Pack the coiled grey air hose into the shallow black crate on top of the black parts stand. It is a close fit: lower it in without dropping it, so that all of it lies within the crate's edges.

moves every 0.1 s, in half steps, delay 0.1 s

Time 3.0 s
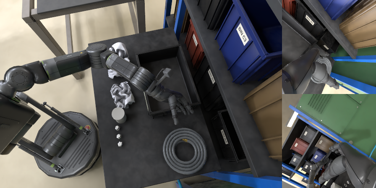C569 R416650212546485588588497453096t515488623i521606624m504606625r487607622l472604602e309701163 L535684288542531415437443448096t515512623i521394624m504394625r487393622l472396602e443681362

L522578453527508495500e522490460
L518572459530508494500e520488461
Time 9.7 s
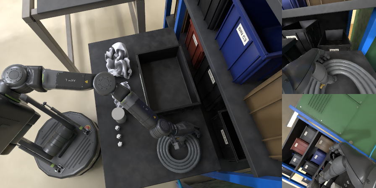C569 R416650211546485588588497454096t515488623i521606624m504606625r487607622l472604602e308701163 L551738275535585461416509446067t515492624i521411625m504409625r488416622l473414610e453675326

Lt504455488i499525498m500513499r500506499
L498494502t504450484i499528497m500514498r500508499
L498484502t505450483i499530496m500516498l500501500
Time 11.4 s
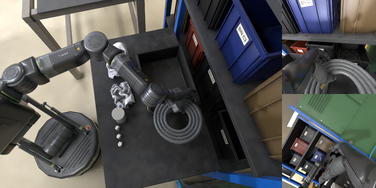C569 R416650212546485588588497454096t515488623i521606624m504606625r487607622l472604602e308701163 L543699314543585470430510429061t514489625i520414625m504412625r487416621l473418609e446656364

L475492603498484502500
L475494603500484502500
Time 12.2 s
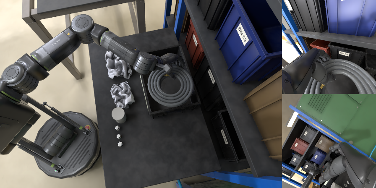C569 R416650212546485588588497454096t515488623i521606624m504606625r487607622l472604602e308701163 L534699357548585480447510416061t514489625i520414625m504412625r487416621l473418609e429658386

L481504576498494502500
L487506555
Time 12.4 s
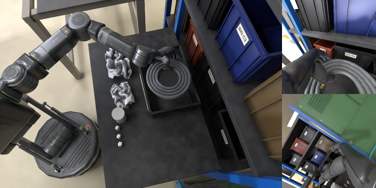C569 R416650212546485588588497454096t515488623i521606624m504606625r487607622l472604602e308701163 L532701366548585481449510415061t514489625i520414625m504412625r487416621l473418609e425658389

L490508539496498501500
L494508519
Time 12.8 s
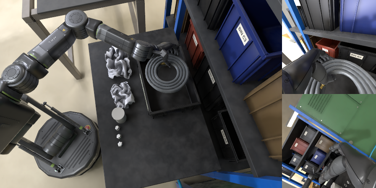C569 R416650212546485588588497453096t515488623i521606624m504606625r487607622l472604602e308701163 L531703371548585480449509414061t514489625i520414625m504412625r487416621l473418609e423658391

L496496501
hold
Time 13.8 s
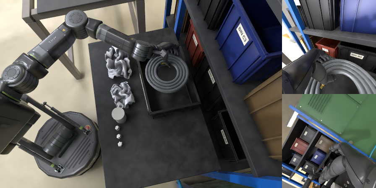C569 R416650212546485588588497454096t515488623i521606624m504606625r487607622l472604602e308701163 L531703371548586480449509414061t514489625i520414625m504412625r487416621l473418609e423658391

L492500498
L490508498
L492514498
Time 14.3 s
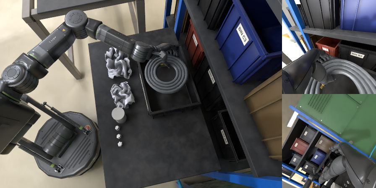C569 R416650212546485588588497454096t515488623i521606624m504606625r487607622l472604602e308701163 L531706371548585481449509414061t515489625i520414625m504412625r487416621l473418609e423658391

L496528499
L496538499
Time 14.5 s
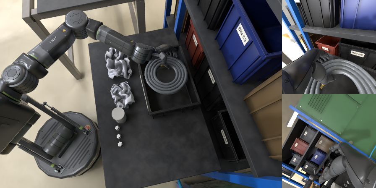C569 R416650212546485588588497453096t515488623i521606624m504606625r487607622l472604602e308701163 L531710371548586480449509414061t515489625i520414625m504412625r487416621l473418609e423659391

L496544501
L496548499
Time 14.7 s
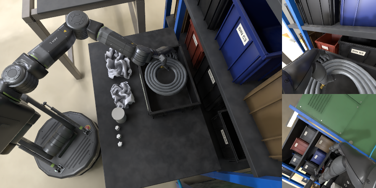C569 R416650212546485588588497453096t515488623i521606624m504606625r487607622l472604602e308701163 L531715371548585481449509414061t515489625i520414625m504412625r487416621l473418609e424659390

L496548499
L496548499
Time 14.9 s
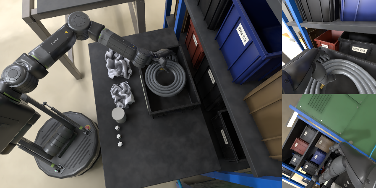C569 R416650212546485588588497453096t515488623i521606624m504606625r487607622l472604602e308701163 L531720371548586480449509414061t515489625i520414625m504412625r487416621l473418609e425660389

L496546499
L496544499
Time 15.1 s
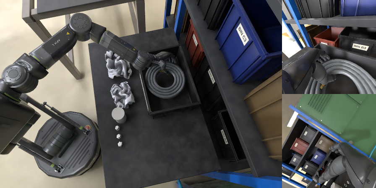C569 R416650212546485588588497453096t515488623i521606624m504606625r487607622l472604602e308701163 L531726371548586481449509414061t515489625i520414625m504412625r487416621l473418609e427661388

L496538499
L496530499e512502490
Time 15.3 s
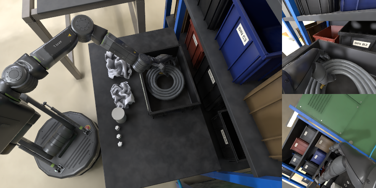C569 R416650212546485588588497453096t515488623i521606624m504606625r487607622l472604602e308701163 L531730371548585480449509414061t515489625i520414625m504412625r487416621l473418609e427661387

L496520499e512498490
L498508502
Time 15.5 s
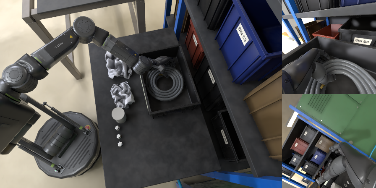C569 R416650212546485588588497453096t515488623i521606624m504606625r487607622l472604602e308701163 L531735371548586480449509414061t514489625i520414625m504412625r487416621l473418609e429662386

L496506499
hold
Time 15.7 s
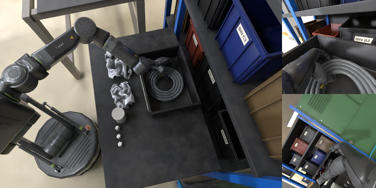C569 R416650212546485588588497453096t515488623i521606624m504606625r487607622l472604602e308701163 L531736371548585480449509414061t515489625i520414625m504412625r487417621l473418609e430662385

hold
hold
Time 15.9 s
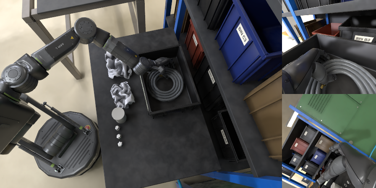C569 R416650212546485588588497453096t515488623i521606624m504606625r487607622l472604602e308701163 L531737371548585480449508414061t516489625i520414625m504412625r487417621l473418609e430662385

L498498500502500498500t502472495i500515499m500508499r500504500
Lt499500500i500500501m500501500r500499500
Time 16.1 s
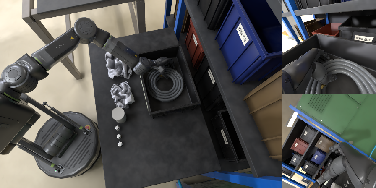C569 R416650212546485588588497453096t515488623i521606624m504606625r487607622l472604602e308701163 L531737371548585480449509414061t517489625i520413625m503412625r487417621l473418609e430662385

L496498499500500500500t500501500i500499500m500499500l500499500
Lt499501500i500499500m500498500r500498500l500498500
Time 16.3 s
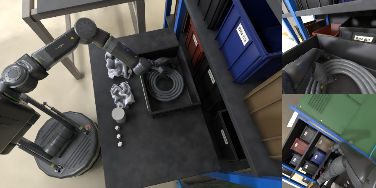C569 R416650212546485588588497453096t515488623i521606624m504606625r487607622l472604602e308701163 L531737371548585481449510415064t517490625i520412626m503412625r487416621l473418609e430662385

Lt500501500i500499500m500498500r500498500l500497500
Lt500501500i500498500m500497500r500497500l500497500
Lt499508499i500492500m500492500r500492500l501496500
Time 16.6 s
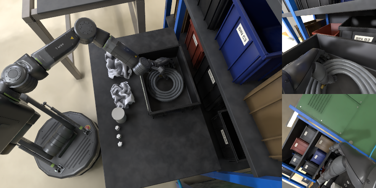C569 R416650212546485588588497453096t515488623i521606624m504606625r487607622l472604602e308701163 L530737371548585480449509414067t516492625i520410625m503409625r487414621l473415609e430662385

Lt499512499i500489500m500489500r501489500l500493499
Lt499508500i501493500m501493500r501492500
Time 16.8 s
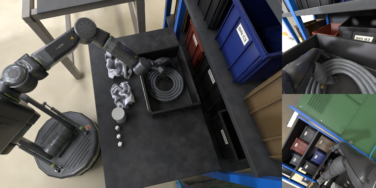C569 R416650212546485588588497453096t515488623i521606624m504606625r487607622l472604602e308701163 L530737371548585480449509414075t516496624i520406626m503405625r487410621l473412609e430662385

Li501499500m501498500r501498500l500495498
L498488500t500504500i500498500m500497500r500496500l500493497
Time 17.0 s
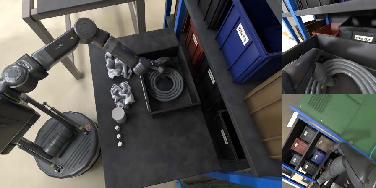C569 R416650212546485588588497454096t515488623i521606624m504606625r487607622l472604602e308701163 L530737371548585480449509414087t515502624i521401626m504400625r488404621l473408608e430662385

L498472500t500503500i500498500m500498500
L498452500i500499500m500499500
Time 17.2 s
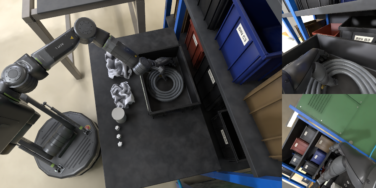C569 R416650212546485588588497454096t515488623i521606624m504606625r487607622l472604602e308701163 L530735371548585480449509414091t515505624i521399625m504398625r488402621l473403606e429662386

L498434500i500502500m500503500r500499500
L498418500i500502500
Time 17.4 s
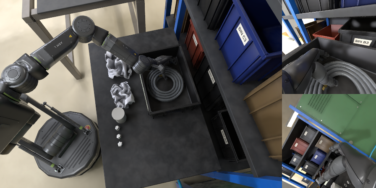C569 R416650212546485588588497454096t515488623i521606624m504606625r487607622l472604602e308701163 L530729371548585480449509414090t515505624i521400626m504399625r488401621l473401605e427661387

L498408500
L496402501498502498500
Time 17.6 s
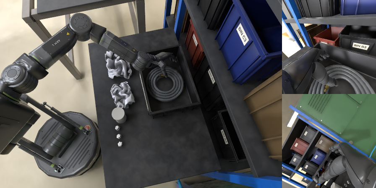C569 R416650212546485588588497454096t515488623i521606624m504606625r487607622l472604602e308701163 L530720371548585480449509414089t515505624i521402626m504401625r488401621l473401605e425659389

L493402503495506493500
L489402506492512488500
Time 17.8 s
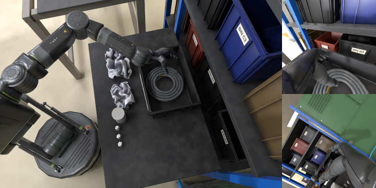C569 R416650212546485588588497454096t515488623i521606624m504606625r487607622l472604602e308701163 L530710371549584478448509415089t515505624i521402626m504401625r488401621l473401605e421659392

L486404509491514486500
L484406511489516484500
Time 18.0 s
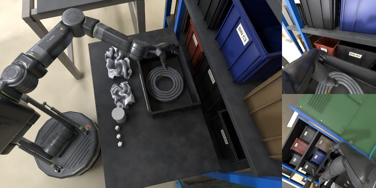C569 R416650212546485588588497454096t515488623i521606624m504606625r487607622l472604602e308701163 L529700372552581473444509418089t515505624i521402626m504401625r488401621l473401605e417658395

L482416511489516484500e458506526
L482430509492512488500e465510520
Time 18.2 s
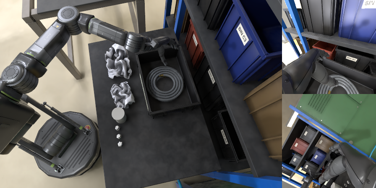C569 R416650212546485588588497454096t515488623i521606624m504606625r487607622l472604602e308701163 L527691373555577467440509421089t515505624i521402626m504401625r488401621l473401605e412658398

L484444507495506493500
L489462504
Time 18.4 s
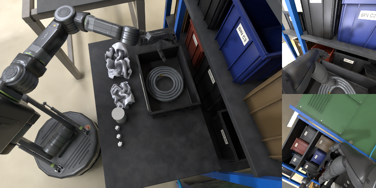C569 R416650212546485588588497454096t515488623i521606624m504606625r487607622l472604602e308701163 L526685374556575464438509422089t515505624i521402626m504401625r488401621l473401605e409659399

L493482503
hold
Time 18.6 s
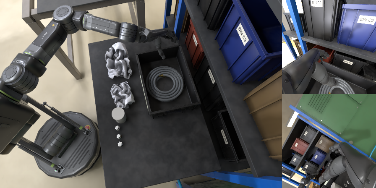C569 R416650212546485588588497454096t515488623i521606624m504606625r487607622l472604602e308701163 L525683374556574464438509422089t515505624i521402626m504401625r488401621l473401605e409659400

hold
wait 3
L500498498
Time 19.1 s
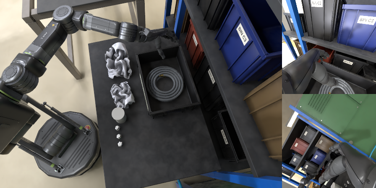C569 R416650212546485588588497454096t515488623i521606624m504606625r487607622l472604602e308701163 L525683374556574464438509422089t515505624i521402626m504401625r488401621l473401605e409659400

hold
hold
hold
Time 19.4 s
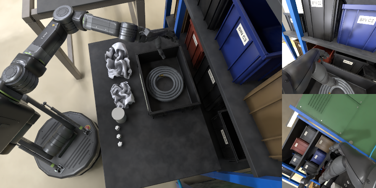C569 R416650212546485588588497454096t515488623i521606624m504606625r487607622l472604602e308701163 L525683374556574464438509422089t515505624i521402626m504401625r488401621l473401605e409659400

hold
hold
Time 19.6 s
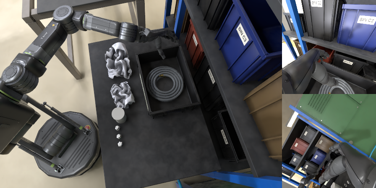C569 R416650212546485588588497454096t515488623i521606624m504606625r487607622l472604602e308701163 L525683374556574464438509422089t515505624i521402626m504401625r488401621l473401605e409659400

hold
hold
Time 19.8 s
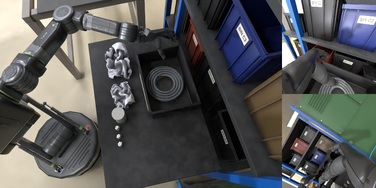C569 R416650212546485588588497454096t515488623i521606624m504606625r487607622l472604602e308701163 L525683374556574464438509422089t515505624i521402626m504401625r488401621l473401605e409659400

hold
hold
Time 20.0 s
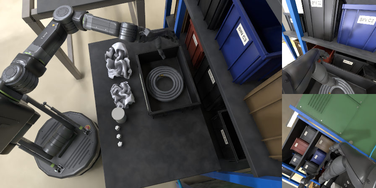C569 R416650212546485588588497453096t515488623i521606624m504606625r487607622l472604602e308701163 L525683374556574464438509422089t515505624i521402626m504401625r488401621l473401605e409659400

hold
hold
hold
hold
hold
hold
hold
hold
hold
hold
hold
hold
hold
hold
hold
L498498498
done
